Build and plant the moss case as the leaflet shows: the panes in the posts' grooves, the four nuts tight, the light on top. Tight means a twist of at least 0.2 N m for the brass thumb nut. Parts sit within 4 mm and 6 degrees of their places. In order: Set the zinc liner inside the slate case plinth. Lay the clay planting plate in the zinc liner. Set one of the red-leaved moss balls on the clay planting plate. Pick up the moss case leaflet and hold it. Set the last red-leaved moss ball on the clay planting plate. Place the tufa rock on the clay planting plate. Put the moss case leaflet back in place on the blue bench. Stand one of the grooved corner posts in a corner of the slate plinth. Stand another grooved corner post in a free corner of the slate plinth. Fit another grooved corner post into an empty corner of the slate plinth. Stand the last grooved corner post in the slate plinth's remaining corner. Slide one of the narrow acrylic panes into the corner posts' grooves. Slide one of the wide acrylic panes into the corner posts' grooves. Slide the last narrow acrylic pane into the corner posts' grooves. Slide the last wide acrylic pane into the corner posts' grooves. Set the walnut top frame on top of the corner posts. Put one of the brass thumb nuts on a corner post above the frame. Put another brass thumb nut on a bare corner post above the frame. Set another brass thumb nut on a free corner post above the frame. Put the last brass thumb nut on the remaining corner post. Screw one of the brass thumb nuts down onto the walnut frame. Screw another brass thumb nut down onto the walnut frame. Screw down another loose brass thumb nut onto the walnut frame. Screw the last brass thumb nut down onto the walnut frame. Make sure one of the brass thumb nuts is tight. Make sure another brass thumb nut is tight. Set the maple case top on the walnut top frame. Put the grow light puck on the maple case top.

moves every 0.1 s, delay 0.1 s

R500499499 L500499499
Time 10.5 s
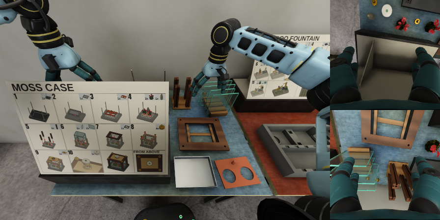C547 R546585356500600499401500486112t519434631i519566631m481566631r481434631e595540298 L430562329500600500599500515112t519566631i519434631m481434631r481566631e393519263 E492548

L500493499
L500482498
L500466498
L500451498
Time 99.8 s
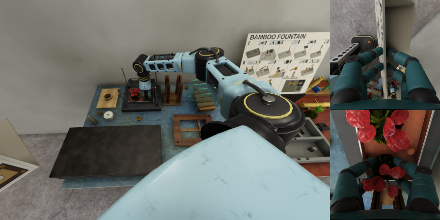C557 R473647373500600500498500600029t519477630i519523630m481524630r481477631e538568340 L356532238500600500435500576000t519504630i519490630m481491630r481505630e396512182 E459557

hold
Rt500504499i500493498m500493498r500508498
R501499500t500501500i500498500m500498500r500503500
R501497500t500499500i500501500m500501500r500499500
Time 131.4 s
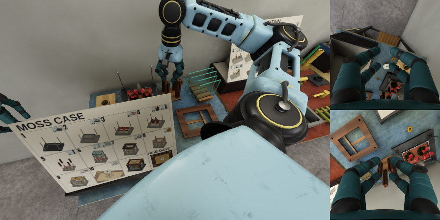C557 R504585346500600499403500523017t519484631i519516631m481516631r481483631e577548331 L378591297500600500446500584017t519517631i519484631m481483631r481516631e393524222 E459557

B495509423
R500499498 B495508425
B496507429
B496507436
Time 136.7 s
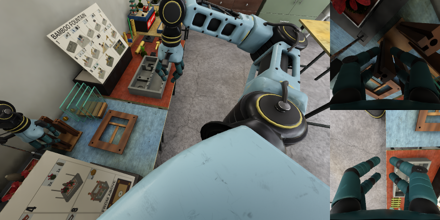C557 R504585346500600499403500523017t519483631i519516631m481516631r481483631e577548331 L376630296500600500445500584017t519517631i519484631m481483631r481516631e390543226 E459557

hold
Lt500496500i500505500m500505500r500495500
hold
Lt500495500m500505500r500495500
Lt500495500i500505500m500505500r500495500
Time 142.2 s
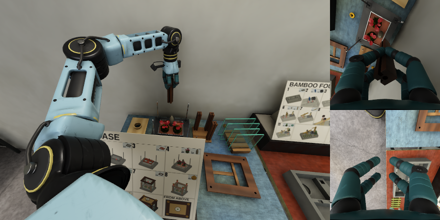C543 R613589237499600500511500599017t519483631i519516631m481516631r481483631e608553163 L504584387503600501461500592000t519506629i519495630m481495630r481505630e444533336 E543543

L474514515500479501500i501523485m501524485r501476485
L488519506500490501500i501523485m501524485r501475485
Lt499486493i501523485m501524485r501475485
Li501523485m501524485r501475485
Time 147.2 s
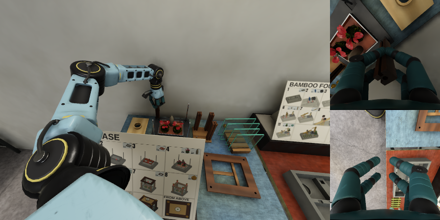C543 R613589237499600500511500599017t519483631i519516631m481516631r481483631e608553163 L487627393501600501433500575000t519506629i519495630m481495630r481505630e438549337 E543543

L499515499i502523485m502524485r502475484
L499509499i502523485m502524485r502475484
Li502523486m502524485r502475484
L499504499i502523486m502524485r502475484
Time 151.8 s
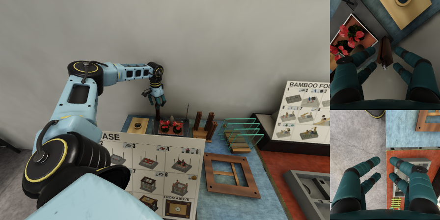C543 R613589237499600500511500599017t519483631i519516631m481516631r481483631e608553163 L487621393501600501433500575035t519526631i519474631m481474631r481525631e437549337 E543543

L501454492
L505459476e488489494
L508468457e480493491
L512480444499500501500e477497489
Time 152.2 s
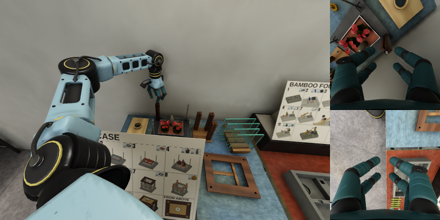C543 R613589237499600500511500599017t519483631i519516631m481516631r481483631e608553163 L487607391501600501433500575035t519526631i519474631m481474631r481526631e433545335 E543543

L512490439
L511497446
L509500457
L505501473
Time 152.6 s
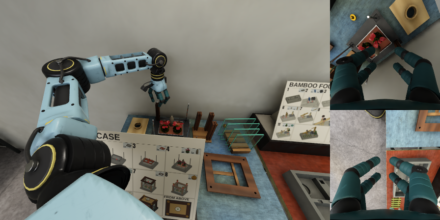C543 R613589238499600500511500599017t519483631i519516631m481516631r481483631e608553163 L491602374500600501433499575035t519526631i519474631m481474631r481526631e426545332 E543543

L502500486
hold
hold
hold
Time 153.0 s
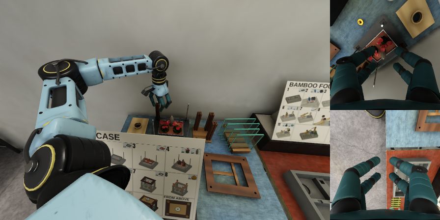C543 R613589238499600500511500599017t519483631i519516631m481516631r481483631e608553163 L493602367500600501433500575035t519526631i519474631m481474631r481526631e425546331 E543543

hold
B500499504
B500498511
B500497520
B500496527
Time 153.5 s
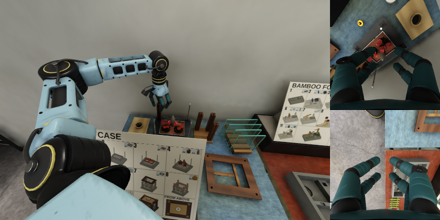C543 R613589238499600500511500599017t519483631i519516631m481516631r481483631e607553162 L493602367500600500433500575035t519526631i519474631m481474631r481526631e425546332 E543543

B501494535
B501493542
B501492550
B501491556
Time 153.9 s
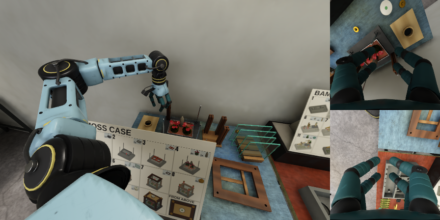C543 R613589238499600500511500599017t519483631i519516631m481516631r481483631e606553161 L493602367500600500433500575035t519526631i519474631m481474631r481526631e426546332 E543543

B501490562
B501489567
B501488572
B501488576
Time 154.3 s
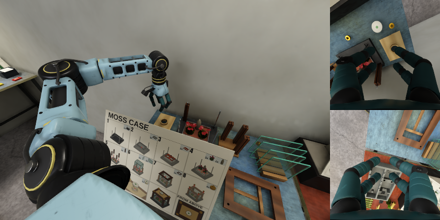C543 R613589238499600500511500599017t519483631i519516631m481516631r481483631e606553160 L493602367500600500433500575035t519526631i519474631m481474631r481526631e427546333 E543543

B501487579
B502487581
B502486583
B502486585
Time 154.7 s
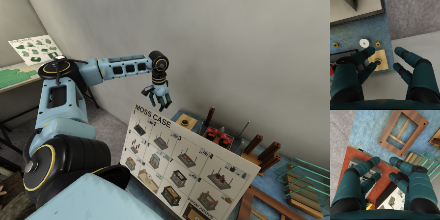C543 R613589238499600500511500599017t519483631i519516631m481516631r481483631e606553160 L493602367500600500433500575035t519526631i519474631m481474631r481526631e428546334 E543543

B501486585
B502487584
B502487582
B502487581
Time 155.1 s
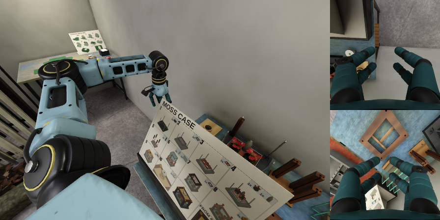C543 R613589238499600500511500599017t519483631i519516631m481516631r481483631e605553160 L493602367500600500433500575035t519526631i519474631m481474631r481526631e428546334 E543543

B501487578
B501488574
B501489569
B501490564
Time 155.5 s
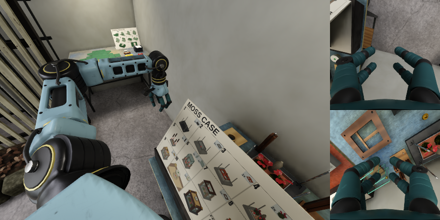C543 R613589238499600500511500599017t519483631i519516631m481516631r481483631e606553161 L493602367500600500433500575035t519526631i519474631m481474631r481526631e427546333 E543543

B501491558
B501491552
B501492546
B500494539
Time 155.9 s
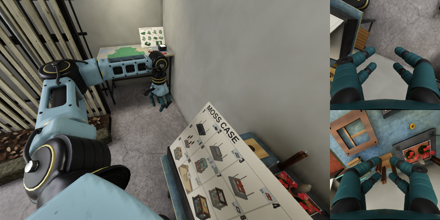C543 R613589238499600500511500599017t519483631i519516631m481516631r481483631e607553161 L493602367500600500433500575035t519526631i519474631m481474631r481526631e426546332 E543543

B500495531
B500496523
B500498515
B500499507
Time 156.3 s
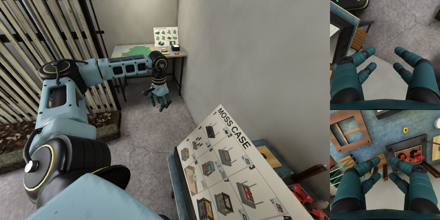C543 R613589238499600500511500599017t519484631i519516631m481516631r481483631e607553163 L493602367500600500433500575035t519526631i519474631m481474631r481526631e425546332 E543543

hold
hold
hold
E489500
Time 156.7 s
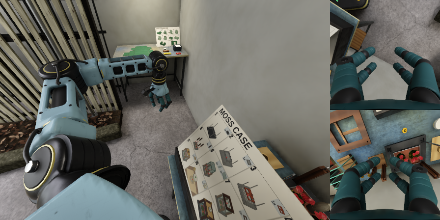C543 R613589238499600500511500599017t519483631i519516631m481516631r481483631e608553163 L493602367500600500433500575035t519526631i519474631m481474631r481526631e425546331 E543543

E467501
E436501
E404501
E377502
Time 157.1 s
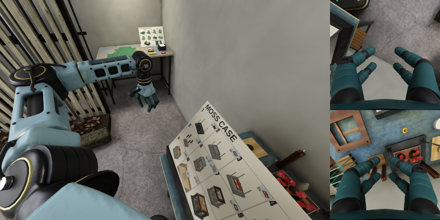C543 R610589256499600500495500600017t519483631i519516631m481516631r481483631e617553181 L471602364500600500422500563035t519526631i519474631m481474631r481526631e409546318 E533543

E356502
E344502
E342502
E350502
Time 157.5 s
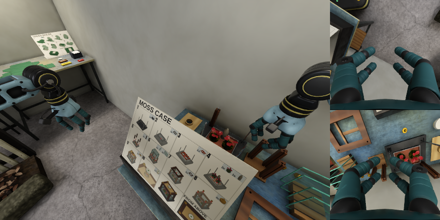C543 R575589314500600500439500580017t519483631i519516631m481516631r481483631e623552257 L399602324500600500400500508035t519526631i519474631m481474631r481526631e374546251 E499544

E367502
E393501
E426501
hold
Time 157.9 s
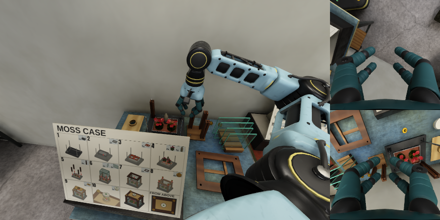C544 R519589341500600499407500536017t519483631i519516631m481516631r481483631e590552318 L363602257500600500411500454035t519526631i519474631m481474631r481526631e381546182 E467544

hold
hold
hold
hold
hold
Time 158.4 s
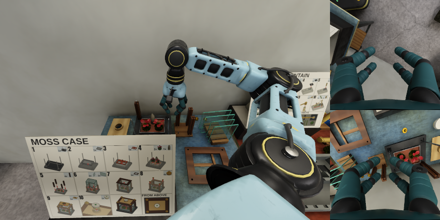C544 R508589343500600499404500526017t519483631i519516631m481516631r481483631e581552326 L361602244500600500416500446035t519526631i519474631m481474631r481526631e386546171 E461544

hold
R505503511500504500500
R509507524500510500500
R516510543500517500500
R520511557501522500500
R524511567501526500500
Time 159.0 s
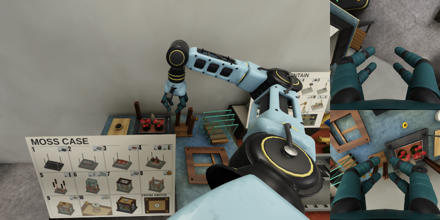C544 R510591349500600499406500535017t519484631i519516631m481516631r481483631e581553326 L361602244500600500416500446035t519526631i519474631m481474631r481526631e387546171 E461544

R526514571501528500500
R523525563501525500500
R519537550502520499500
R513542531502512499500
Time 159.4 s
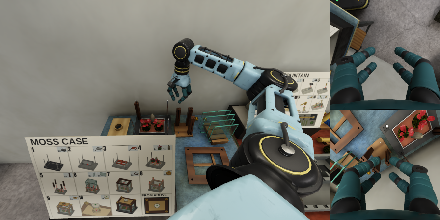C544 R517596371499600498420500560017t519484631i519516631m481516631r481483631e579554327 L361602244500600500416500446035t519526631i519474631m481474631r481526631e386546171 E461544

R507538516
R503525506
R501513501501501500500
hold
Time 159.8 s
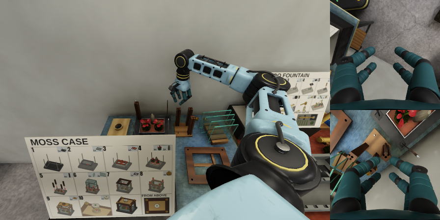C544 R520608379500600499427501568017t519483631i519516631m481516631r481483631e577557328 L361601244500600500416500446035t519526631i519474631m481474631r481526631e386546171 E461544

hold
hold
hold
R500511499
R499524499500500501500
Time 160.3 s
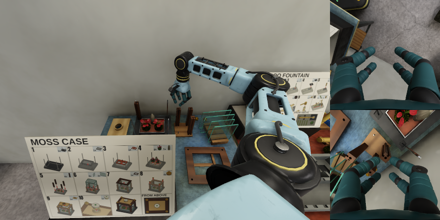C544 R520609379500600500427500569017t519483631i519516631m481516631r481483631e577557328 L361602244500600500416500446035t519526631i519474631m481474631r481526631e386546171 E461544

R499540499
R499549499
R500547499e497507501
R500541498
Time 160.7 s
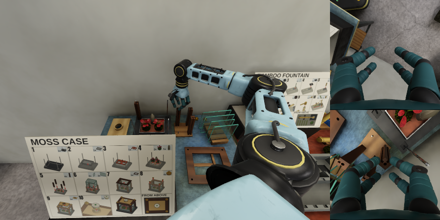C544 R520620379500600500427500569017t519483631i519516631m481516631r481483631e577559328 L361602244500600500416500446035t519526631i519474631m481474631r481526631e386546171 E461544

R500532499
R500526498
R501517499
R501508499
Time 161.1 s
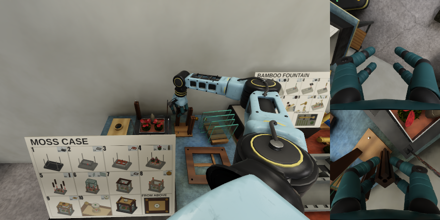C544 R519632379500600500427500569017t519483631i519516631m481516631r481483631e576561329 L361601244500600500416500446035t519526631i519474631m481474631r481526631e386546171 E461544

hold
hold
hold
Rt500506500i500495500m500495500r500505500
hold
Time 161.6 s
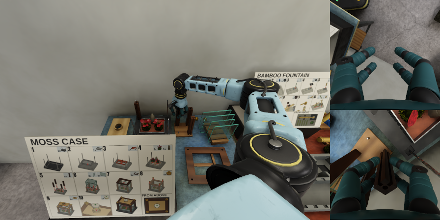C544 R520634379500600500427500569017t519483631i519516631m481516631r481483631e575562329 L361601244500600500416500446035t519526631i519474631m481474631r481526631e386546171 E461544

Rt500506500i500495500m500495500r500505500
Rt500506500i500495500m500495500r500505500
Rt500506500i500495500m500495500r500505500
Rt500505500i500495500m500495500r500505500
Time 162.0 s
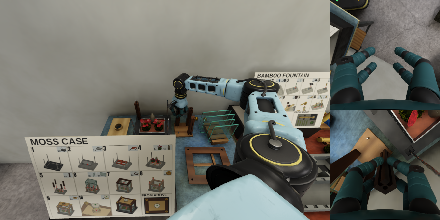C544 R520634379500600500427500569004t519491632i519511631m481511631r481489631e575562329 L361601244500600500416500446035t519526631i519474631m481474631r481526631e386546171 E461544

Ri500495500m500495500r500505500
Rt500505497i500493497m500493497r500507497
Rt500512494i500483491m500483491r500517491
Rt499518489i500474483m500474483r500526483
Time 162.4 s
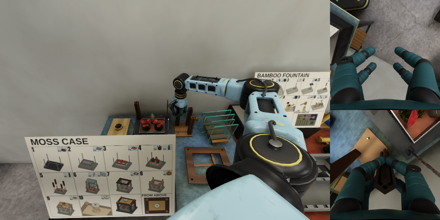C544 R520634379500600500427500569000t519494632i519508632m481508632r481492632e575562329 L361601244500600500416500446035t519526631i519474631m481474631r481526631e386546171 E461544

Ri500474483m500474483r500526483
hold
R501497499
R501487499
R500474499
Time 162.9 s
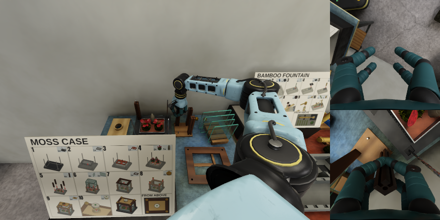C544 R520634379500600500427500569000t520497630i519506630m481506630r481494630e576562329 L361601244500600500416500446035t519526631i519474631m481474631r481526631e386546171 E461544

R498459502
R496447504
R491436509501500500500
R487431514
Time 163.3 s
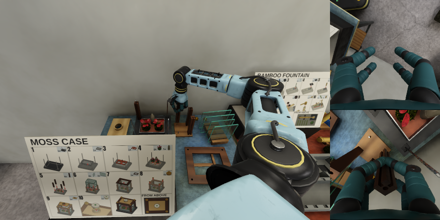C544 R519623380499600500427499569000t520497630i519506630m481506630r481494630e576559329 L361601244500600500416500446035t519526631i519474631m481474631r481526631e386546171 E461544

R484427516
R484427518e470481514 Le500500500
R484427517
R486434515501499499500
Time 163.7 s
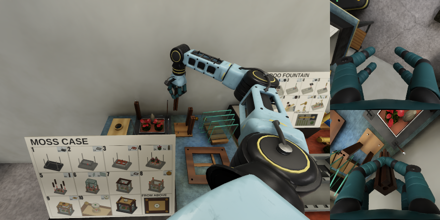C544 R514600385499600501427499569000t520497630i519506630m481506630r481494630e570555332 L361601244500600500416500446035t519526631i519474631m481474631r481526631e386546171 E461544

R489459511
R493487507
R496503504
R499506502
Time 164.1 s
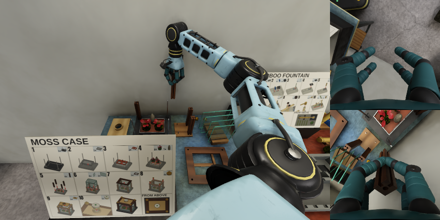C544 R510585389500600501427499568000t520497630i519506630m481506630r481494630e562550335 L361602244500600500416500446035t519526631i519474631m481474631r481526631e387546171 E461544

hold
Rt499514492
hold
hold
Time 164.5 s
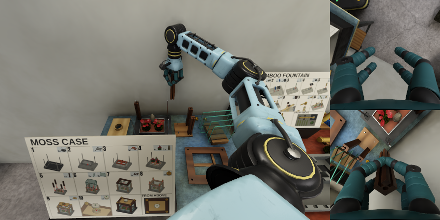C544 R510586390500600501427499568000t520497630i519506630m481506630r481494630e561550335 L361601244500600500416500446035t519526631i519474631m481474631r481526631e387546171 E461544

R500500499
R498501499
R495501499
R494501499500499501500
R493501499
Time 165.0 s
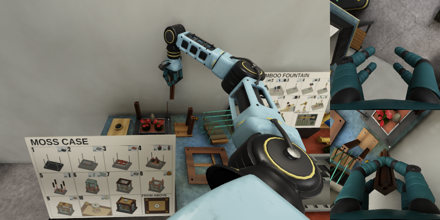C544 R509587390500600501427499568000t520497630i519506630m481505630r481494630e560551335 L361601244500600500416500446035t519526631i519474631m481474631r481526631e387546171 E461544

R493501499
R493501499
R494501499
R494502499500499500500
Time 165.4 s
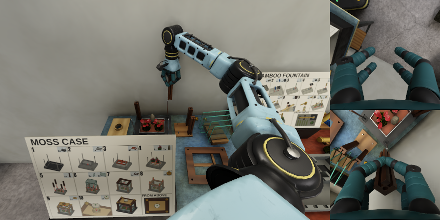C544 R506587390499600501426499567000t520497630i519506630m481505630r481494630e559551336 L361602244500600500416500446035t519526631i519474631m481474631r481526631e387546171 E461544

R494502498
R494502498
R495503498
R496504499
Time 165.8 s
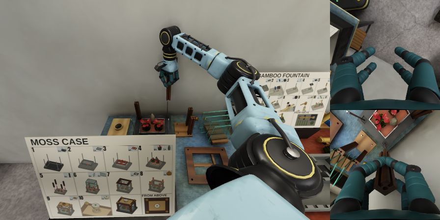C544 R504588390499600501426499567000t520497630i519506630m481505630r481494630e557551336 L361602244500600500416500446035t519526631i519474631m481474631r481526631e387546171 E461544

R498506499
R499506499
R500507499i501475483m501475483r501526483
R501506499i501475483m501475483r501526483
